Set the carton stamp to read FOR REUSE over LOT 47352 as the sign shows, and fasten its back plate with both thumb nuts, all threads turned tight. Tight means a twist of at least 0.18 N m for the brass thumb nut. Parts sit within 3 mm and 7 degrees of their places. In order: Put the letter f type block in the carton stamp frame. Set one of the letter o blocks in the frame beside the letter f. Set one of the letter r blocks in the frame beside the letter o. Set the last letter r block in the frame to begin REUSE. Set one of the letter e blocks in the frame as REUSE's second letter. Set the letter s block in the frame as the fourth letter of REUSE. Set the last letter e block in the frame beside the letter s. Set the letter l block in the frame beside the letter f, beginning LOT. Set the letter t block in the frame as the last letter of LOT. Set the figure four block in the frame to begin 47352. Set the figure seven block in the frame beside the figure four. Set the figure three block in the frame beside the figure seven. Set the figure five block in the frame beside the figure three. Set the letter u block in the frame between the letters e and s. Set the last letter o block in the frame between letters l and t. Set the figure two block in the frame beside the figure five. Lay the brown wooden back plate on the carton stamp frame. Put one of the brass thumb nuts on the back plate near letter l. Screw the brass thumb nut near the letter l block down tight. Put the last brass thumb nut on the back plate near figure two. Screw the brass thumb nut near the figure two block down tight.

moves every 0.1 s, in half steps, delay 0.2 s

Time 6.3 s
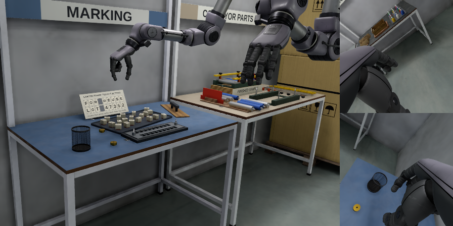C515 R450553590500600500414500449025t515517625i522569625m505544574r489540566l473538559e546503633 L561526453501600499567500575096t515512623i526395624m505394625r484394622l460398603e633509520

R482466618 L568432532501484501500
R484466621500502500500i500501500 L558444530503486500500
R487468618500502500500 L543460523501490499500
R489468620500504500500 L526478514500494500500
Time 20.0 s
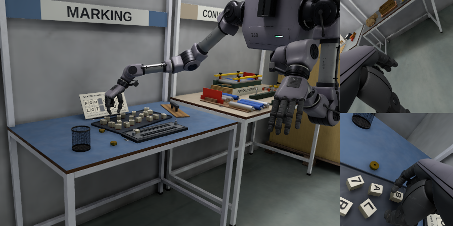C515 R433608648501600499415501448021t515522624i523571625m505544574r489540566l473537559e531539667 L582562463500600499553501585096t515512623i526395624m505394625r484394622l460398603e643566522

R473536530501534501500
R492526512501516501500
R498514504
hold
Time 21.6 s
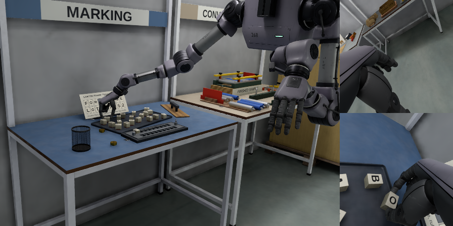C515 R423619658500600501402500482016t515525624i522567626m505544574r489540566l473537559e521540651 L582562463500600499553501585096t515512623i526395624m505394625r484394622l460398603e643566522

Rm500500497r500500497l500500497
R500496500t502514496i499487496m500500497r500500497
R500476500m500500497r500500497l500500498
R503454497500496500500t503514497m500500497r500500497l500500498
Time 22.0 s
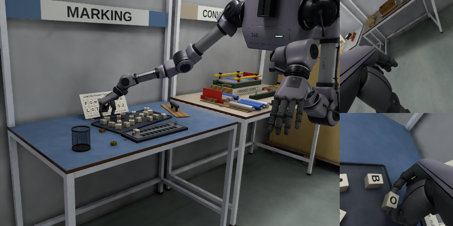C515 R423619658500600501402500482013t514527624i522565625m505544570r489540562l473538556e521540651 L582562463500600499553501585096t515512623i526395624m505394625r484394622l460398603e643566522

R526444478500472500500m500500497r500501497l500500498
R554446452500442500500
R575468433499418499500t504513497m500500497r500501498l500501498
R580486425499404499500
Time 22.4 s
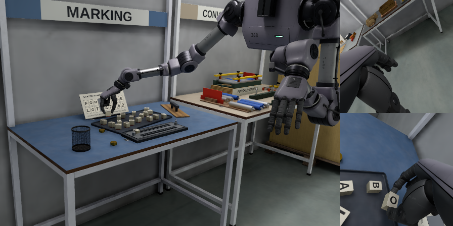C515 R427609655499600501405500470013t514527624i522565625m505544567r488541559l473538554e527541660 L582562463500600500553501585096t515512623i526395624m505394625r484394622l460398603e643566522

R573496429499402499500
R570498432499400499500m500501498r500501499l500501499
R569498433497400497500
R570500435497400497500
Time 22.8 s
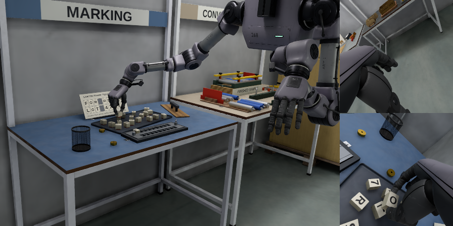C515 R443607640499600502445501417013t515527624i522565625m505544564r488541557l473538552e533538671 L582562463500600499553501585096t515512623i526395624m505394625r484394622l460398603e643566522

R570500432497398497500r500501499l500501499
R572500430499402499500
R576506426499408499500
R576516429499418499500
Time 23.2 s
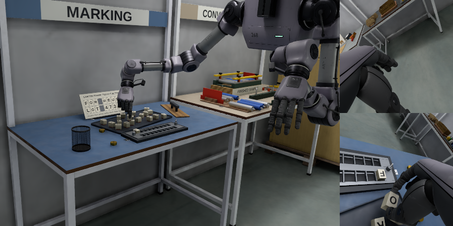C515 R458606626499600501514501401013t515527624i522565625m505545563r488543556l472540551e529540664 L582562463500600499553501585096t515512623i526395624m505394625r484394622l460398603e643566522

R554526447500442497500
R529532470500466497500
R510522488500486497500
R503508497499494499500
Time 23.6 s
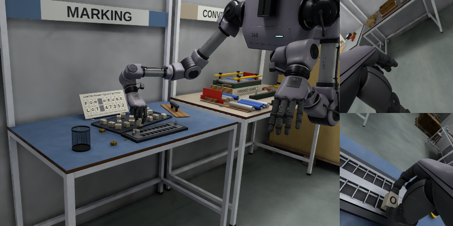C515 R471610614499600500560501420013t515527624i522565625m505545563r488543556l472540551e531547651 L582562463500600499553501585096t515512623i526395624m505394625r484394622l460398603e643566522

R500500500
hold
hold
R500506500
R500510500
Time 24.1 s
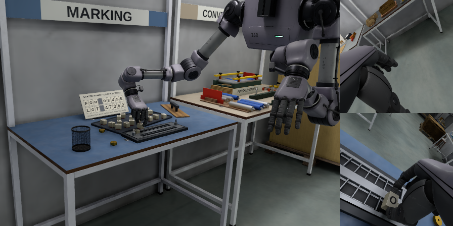C515 R472612613500600500564500423013t515527624i522565625m505545563r488543556l472540551e530548647 L582562463500600499553501585096t515512623i526395624m505394625r484394622l460398603e643566522

R499512499
R499512499
R499512499
R500510500
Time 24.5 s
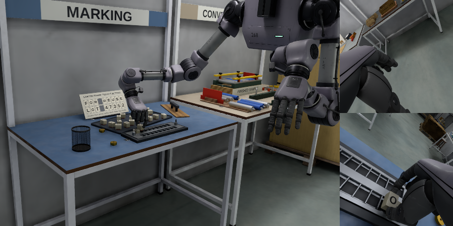C515 R472614613500600500564500423013t515527624i522565625m505545563r488543556l472540551e530549646 L582562463500600499553501585096t515512623i526395624m505394625r484394622l460398603e643566522

R500510500
R500510500
R500510500501500501500
R500508500
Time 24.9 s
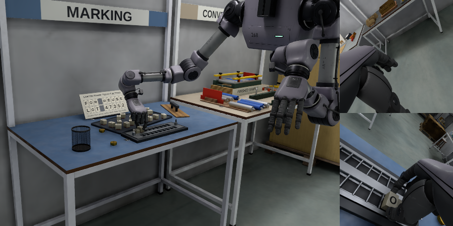C515 R472617613500600500564500423013t515527624i522565625m505545563r488543556l472540551e530549645 L582562463500600499553501585096t515512623i526395624m505394625r484394622l460398603e643566522

hold
R500504500t503511497i499490497
R500504500t501504499i500497499
Rt500499500i500501500
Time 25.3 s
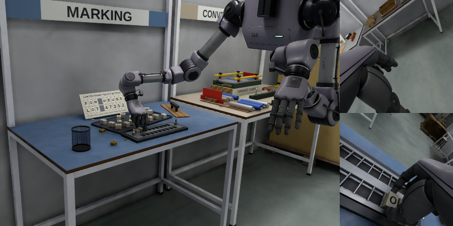C515 R472618613499600500564501423013t515527624i522566625m505545563r488543556l472540551e530549644 L582562463500600499553501585096t515512623i526395624m505394625r484394622l460398603e643566522

hold
Rt500499500
Rt500499500i500501500
Rt500497500i500503500
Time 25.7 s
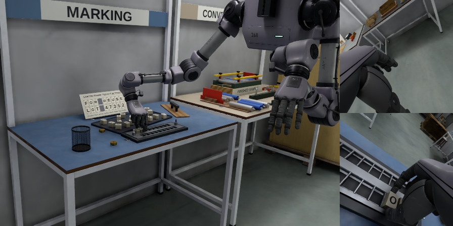C515 R472619613499600500564501423016t515525624i522567625m505545563r488543556l472540551e530549643 L582562463500600499553501585096t515512623i526395624m505394625r484394622l460398603e643566522

Rt500497500i500503500
Rm500499503r500499502l500499502
R500498500500502500500m500499507r500499505l500499504
R499482501500506500500m500498507r500499505l500499504
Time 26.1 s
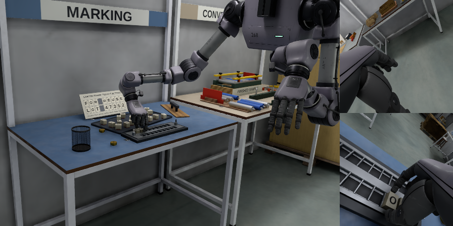C515 R472619613499600500564501423020t514522624i523570625m505545563r488543556l472540551e530549643 L582562463500600499553501585096t515512623i526395624m505394625r484394622l460398603e643566522

R497464503500516500500i500501500m500500506r500499505l500499505
R491458511500548500500m500500505r500499505l500499504
R487462521500578500500r500499504l500499504
R485472528499596499500r500499503
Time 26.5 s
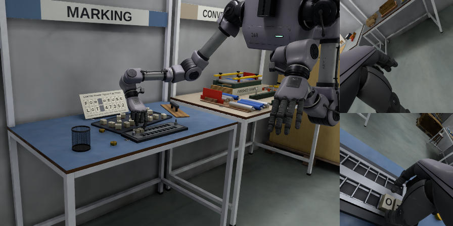C515 R471614613499600501556501417020t514522624i523571625m505543571r488541562l473538557e531549647 L582562463500600499553501585096t515512623i526395624m505394625r484394622l460398603e643566522

R482484528497600500500
R479490525499604501500m500500501
R479494525499600501500
R479496525499600501500
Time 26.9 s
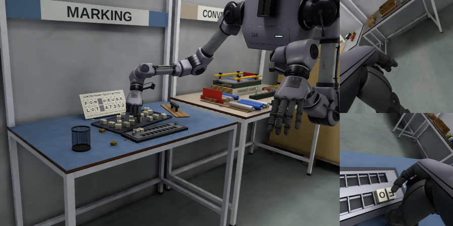C515 R468609619500600502489502401021t514522624i523571625m505543574r489540566l473538560e540544668 L582562463500600500553501585096t515512623i526395624m505394625r484394622l460398603e643566522

R481498526500600503500
R482500525500600503500
R481500523500602503500
R481502523500602503500
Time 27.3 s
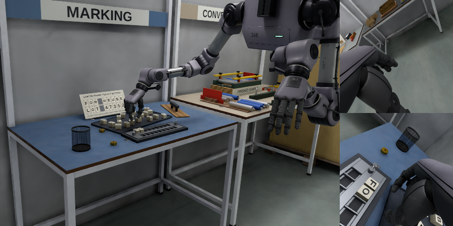C515 R464608624501600501426502433021t514522624i523571625m505543574r489540566l473538560e551544676 L582562463500600500553501585096t515512623i526395624m505394625r484394622l460398603e643566522

R479502525503604503500
R479504528503602503500
R476506527501604501500
R476512530503602500500
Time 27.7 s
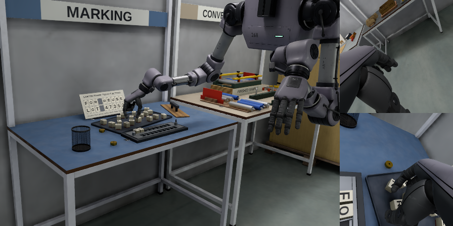C515 R460608630501600500400501501021t514522624i523571625m505543574r489540566l473538560e558553667 L582562463500600499553501585096t515512623i526395624m505394625r484394622l460398603e643566522

R476516530503598500500
R482524522503584500500
R488530514503564500500
R496522507503536500500
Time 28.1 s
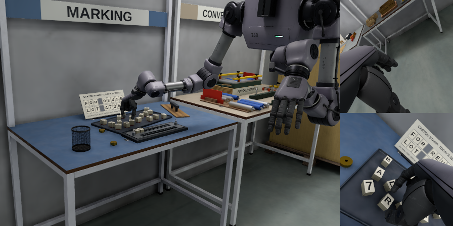C515 R455610636500600499425501566021t514522624i523571625m505543574r489540566l473538560e552559650 L582562463500600499553501585096t515512623i526395624m505394625r484394622l460398603e643566522

hold
hold
hold
R500508503
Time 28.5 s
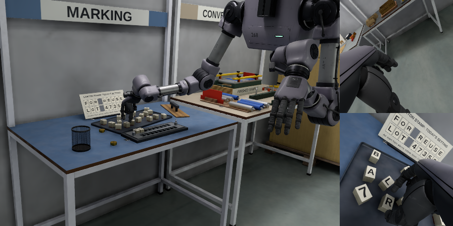C515 R454614637500600500442500581021t514522624i523571625m505543574r489540566l473538560e547559641 L582562463500600499553501585096t515512623i526395624m505394625r484394622l460398603e643566522

R500516503501498499500
R500520503
R500518500t501501500i500499500
R500512500t501505500i500496500
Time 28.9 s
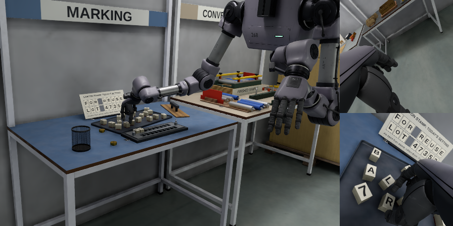C515 R454616637501600500441500581021t514522624i523571625m505543574r489540566l473538560e547559641 L582562463500600499553501585096t515512623i526395624m505394625r484394622l460398603e643566522

R500508500
Rt500504500i500496500
R500504500t499500500i500499500
Rt500505499i499494499m500500499r500500499l500500499
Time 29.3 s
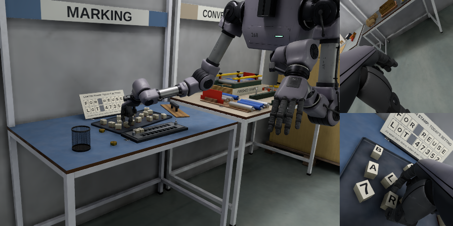C515 R454619637500600500441500581015t515526624i522568626m505543574r489540566l473538560e547559640 L582562463500600499553501585096t515512623i526395624m505394625r484394622l460398603e643566522

Rt501511497i499490497m500500497r500500497l500500497
Rt502514496i499487496
Rm500500497r500500497l500500497
R500496500t502513497i499487496m500500497r500500497l500500498
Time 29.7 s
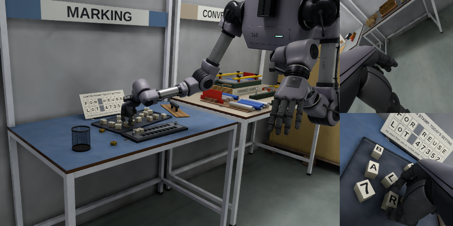C515 R454619637500600500441500581013t514527624i522566625m505543572r489540564l473538558e547559639 L582562463500600499553501585096t515512623i526395624m505394625r484394622l460398603e643566522

R500480500m500500497l500500498
R503460497t503513497m500500497r500500497l500500498
R522444482
R545442466m500500497r500501497l500501498
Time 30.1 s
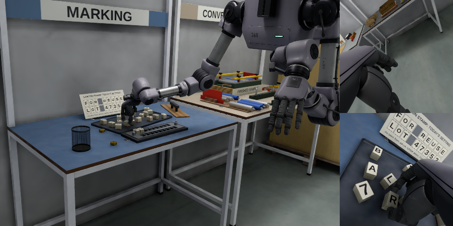C515 R454616637500600500441500581012t514528624i522566625m505543569r489540560l473538555e547559640 L582562463500600499553501585096t515512623i526395624m505394625r484394622l460398603e643566522

R567464449
R581486438m500500497r500501498l500501498
R583506436501498499500
R574518442
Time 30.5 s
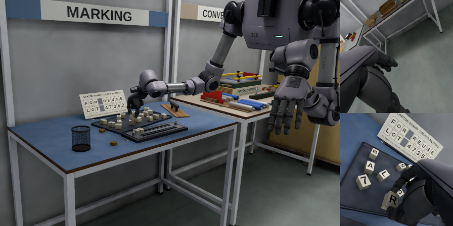C515 R464607629500600500441500581012t514528624i522566625m505543565r488541557l473539553e554561640 L582562463500600499553501585096t515512623i526395624m505394625r484394622l460398603e643566522

R548528461m500501499r500502499l500501499
R522530482
R506520497
hold
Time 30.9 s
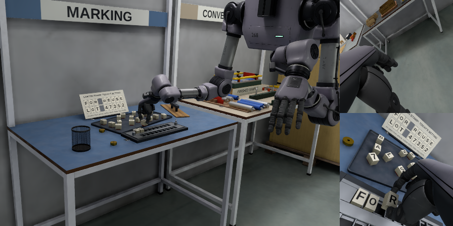C515 R478611619500600501440499580012t514528624i522566625m505544564r488543556l472539551e567565632 L582562463500600499553501585096t515512623i526395624m505394625r484394622l460398603e643566522

R500502500
hold
hold
R500504500
R500510500
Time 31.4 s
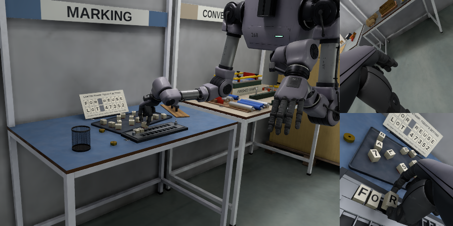C515 R478612619501600501440499580013t514528624i522566625m505544563r488543555l472540551e568566631 L582562463500600499553501585096t515512623i526395624m505394625r484394622l460398603e643566522

R501512499
R500512500
R499512499
R499510499
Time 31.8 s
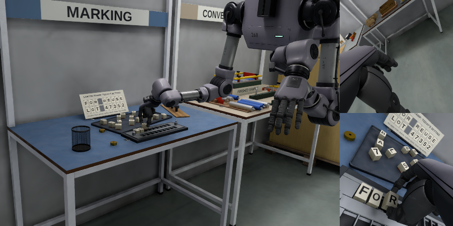C515 R478614619501600501440500580013t514528624i522566625m505544563r488543555l472540551e568566631 L582562463500600499553501585096t515512623i526395624m505394625r484394622l460398603e643566522

R500510500
R501512501t504513497m500501499
R501510501
R500508500
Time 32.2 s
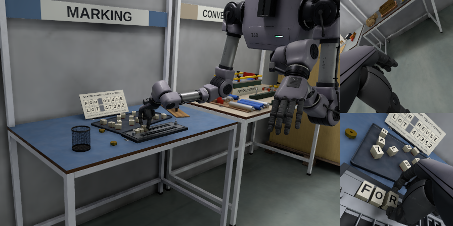C515 R478617619501600501440500580013t514528624i522566625m505544563r488543555l472540551e568566630 L582562463500600499553501585096t515512623i526395624m505394625r484394622l460398603e643566522

hold
R499504499t502510497i499490497
Rt501503499i500497499
R500502500t500499500i500501500
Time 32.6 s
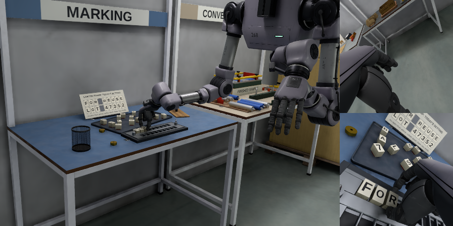C515 R478618619501600501440499580013t515527624i522566625m505545562r488543555l472540551e568566630 L582562463500600499553501585096t515512623i526395624m505394625r484394622l460398603e643566522

hold
Rt500499500
Ri500501500
Rt500497500i500503500
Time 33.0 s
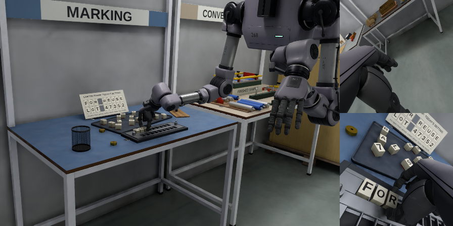C515 R478619619501600501440500580016t515526624i522568625m505545562r488543555l472540551e568566630 L582562463500600499553501585096t515512623i526395624m505394625r484394622l460398603e643566522

R500496500501498501500
R499474501m500499502r500499502l500499502
R494454511500492500500t500498500m500498507r500499505l500499504
R473448547500478500500m500498507r500499505l500499504
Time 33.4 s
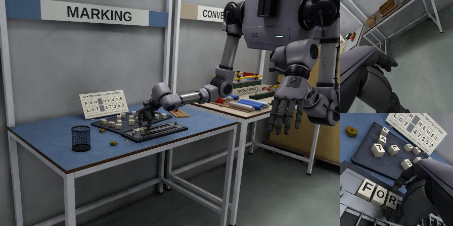C515 R478618619500600502440499580020t515523624i523571625m505545562r488543556l472540551e569566630 L582562463500600499553501585096t515512623i526395624m505394625r484394622l460398603e643566522

R452458583500462500500m500499507r500499505l500499505
R438472607500450500500m500500505r500499505l500499504
R435488612499440499500m500501504r500499504l500499504
R437498611499434499500r500499503
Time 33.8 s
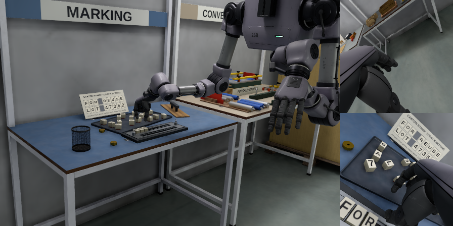C515 R471608631500600502425499566020t515522624i523571625m505543571r488542562l473538557e566563644 L582562463500600500553501585096t515512623i526395624m505394625r484394622l460398603e643566522

R435500612497432500500
R435500612497434500500
R435500612497436500500
R440504603499448501500
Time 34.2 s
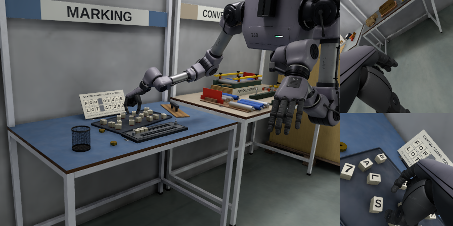C515 R457608654501600501403500524021t515522624i523571625m505544574r489540566l473537559e557546677 L582562463500600500553501585096t515512623i526395624m505394625r484394622l460398603e644566522

R446512594499458501500
R459522571500470503500
R474532543500482503500
R491530517500492500500
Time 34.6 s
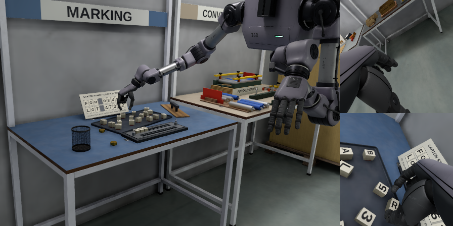C515 R445609675501600500401501487021t515522624i523571625m505544574r489540566l473537560e545531687 L582562463500600500553501585096t515512623i526395624m505394625r484394622l460398603e643566522

hold
hold
hold
R499510499
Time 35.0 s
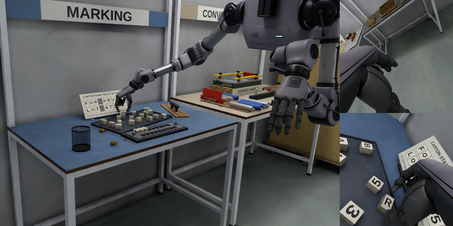C515 R442614679500600500402500482021t515522624i523571625m505544574r489540566l473537560e541533682 L582562463500600499553501585096t515512623i526395624m505394625r484394622l460398603e643566522

R496520498
R496522498
R497518500t500501500i500499500
R500514500t500504500i500496500
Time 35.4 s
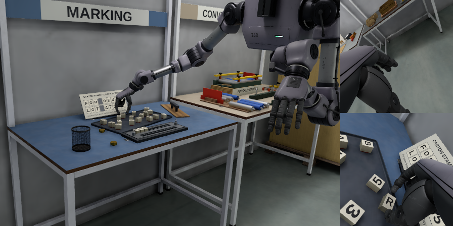C515 R442616679500600500402500482021t515522624i523571625m505544574r489540566l473537560e540535680 L582562463500600499553501585096t515512623i526395624m505394625r484394622l460398603e643566522

R500508500
Rt500504500i500496500
R501502501t500503500i500496500
Ri500496499
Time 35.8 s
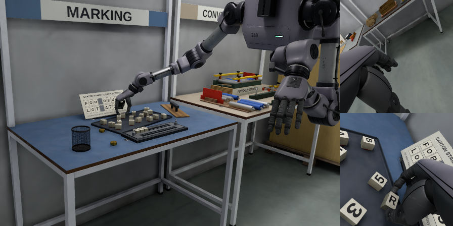C515 R442619679500600500402500482016t515525624i522568625m505544574r489540566l473537560e539537677 L582562463500600499553501585096t515512623i526395624m505394625r484394622l460398603e643566522

Rt501508498i499491497m500500497r500500498l500500498
R500502500t502513497i499487496r500500497
Ri499489497m500500497l500500497
R500496500t502514497i499488497m500500497r500500497
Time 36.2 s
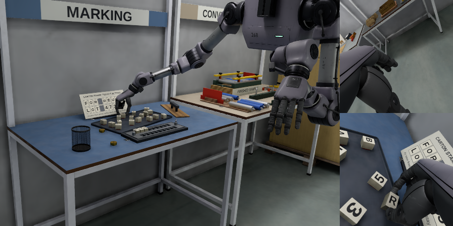C515 R442619679500600500402500482014t515526624i522565625m505544572r489540565l473537558e539537677 L582562463500600499553501585096t515512623i526395624m505394625r484394622l460398603e643566522

R500474500m500500497r500500497l500500498
R503452497501502501500i499487496m500500497l500500498
R521446478503512500500m500500497r500501497l500500498
R541456453500522500500
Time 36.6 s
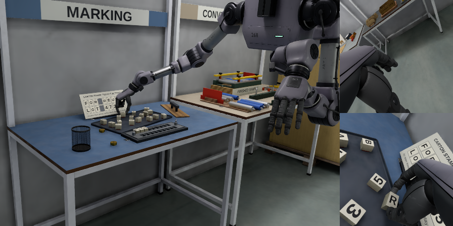C515 R442615679500600500402500482013t514527624i522566625m505544568r489540561l473537556e540536679 L582562463500600499553501585096t515512623i526395624m505394625r484394622l460398603e643566522

R559468431499534499500m500500497r500501497l500501498
R572484416499546499500
R581494405499558501500
R585500404499562501500t503513497m500501498r500501499l500501498
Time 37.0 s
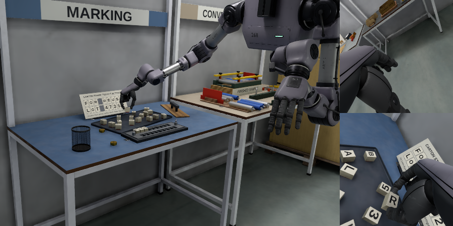C515 R451607668501600501400501501013t514527624i522566625m505544565r488542557l473538553e548530689 L582562463500600500553501585096t515512623i526395624m505394625r484394622l460398603e643566522

R588500401499566501500
R587500400499568499500
R586504401499562499500
R581510402499552499500
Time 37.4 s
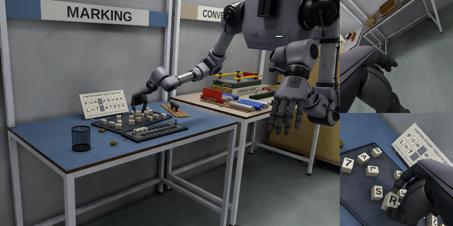C515 R470606648499600500411499546013t514527624i522566625m505545563r488543556l472539551e562545680 L582562463500600499553501585096t515512623i526395624m505394625r484394622l460398603e643566522

R571520418500542497500
R546532446500526497500
R522534471500514497500
R507518490
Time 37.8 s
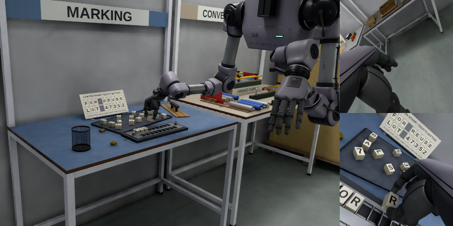C515 R486609630499600500433500574013t514527624i522566625m505545563r488543556l472539551e576562651 L582562463500600499553501585096t515512623i526395624m505394625r484394622l460398603e643566522

hold
R501502499500500500500
R500502500
hold
